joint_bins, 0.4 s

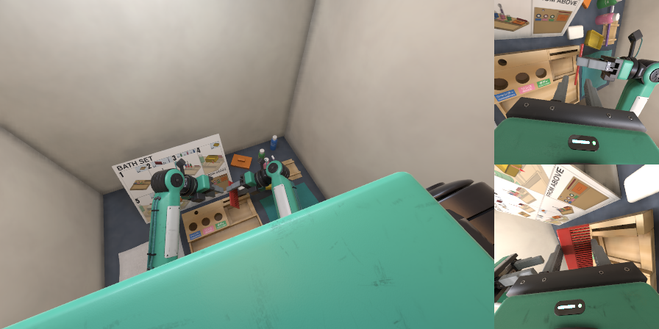R joints -3 -9 12 95 47 -89 0, 469 -105 134, 19 80 -57, -13 -56 -82, 55. L joints 4 -5 -20 105 30 -95 16, 452 -33 214, 0 -59 -81, -19 -79 58, 32. Torso joints 930. Base. Head -21 57. Camera 117 -25 889, 51 -20 -84, -36 -93 0

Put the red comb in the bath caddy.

128 128 128 128 128 128 128 105 124 124 121 113 121 146 124 73 128 128 128 128 128 128
